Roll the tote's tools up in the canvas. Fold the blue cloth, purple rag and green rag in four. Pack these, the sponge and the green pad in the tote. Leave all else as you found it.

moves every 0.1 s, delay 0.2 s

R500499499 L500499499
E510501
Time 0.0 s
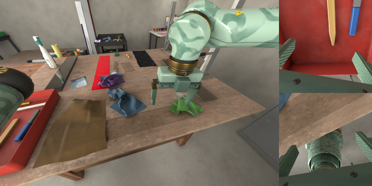C541 R533561307500600501600500501110e602506283 L352571288500600500600500501110e423535295 E499541

E534505
L500500500 E568510
R500500500 E601515
E623519
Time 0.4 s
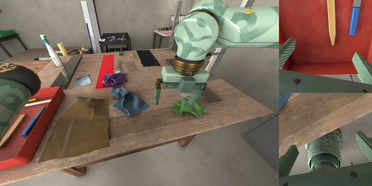C541 R538561305500600501600500494110e605506277 L357571298500600500600500494110e427534301 E503542

E629520
E616518
E587513
hold
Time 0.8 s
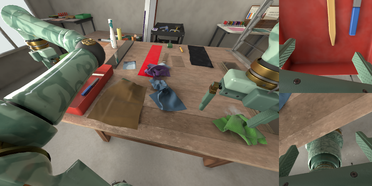C546 R571559281500600501585500448110e617504225 L408569361500600500585500448110e471533330 E531546

hold
hold
hold
hold
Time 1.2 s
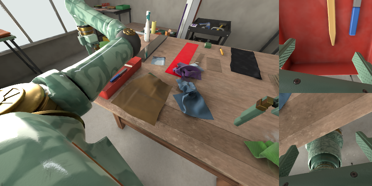C548 R582559265500600501571500430110e614503200 L442569381500600500571500430110e496532336 E545548

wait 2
B500502501
B499508505
B497518512
B496528519
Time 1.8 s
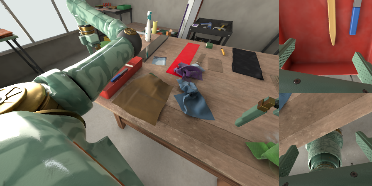C548 R582559265500600501571501429110e613503199 L442568381500600501571501429110e497532336 E545548

B495538526
B493545531
B492550534
B491554537
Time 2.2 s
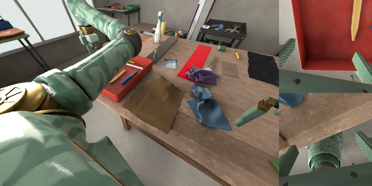C548 R582559265500600501571501429110e615503197 L442568381500600501571501429110e500532334 E545548

B491556538
B491553536
B492550534
B494543530
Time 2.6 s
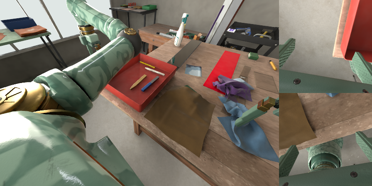C548 R582558265500600501571500429110e616503196 L442569381500600500571500429110e501532333 E545548

B495535524
B496526517
B498516510
hold
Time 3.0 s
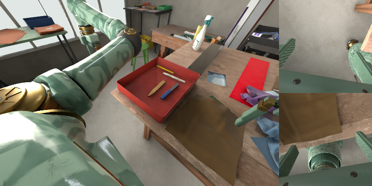C548 R582558265500600500571500429110e614503199 L442569381500600500571500429110e497532335 E545548

hold
hold
R499499499
hold
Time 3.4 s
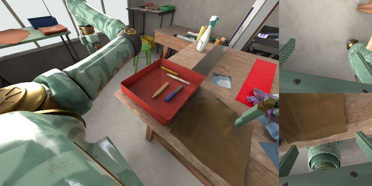C548 R582559265500600501571500429110e613503200 L442569381500600500571500429110e496532336 E545548

hold
L500499499
hold
hold
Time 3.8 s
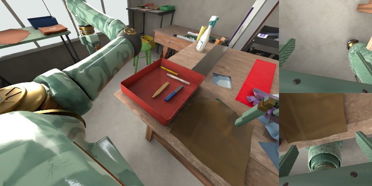C548 R582559265500600501571500429110e613503199 L442569381500600500571500429110e496532336 E545548

E494501
E471503
E438507
E406510
E387512
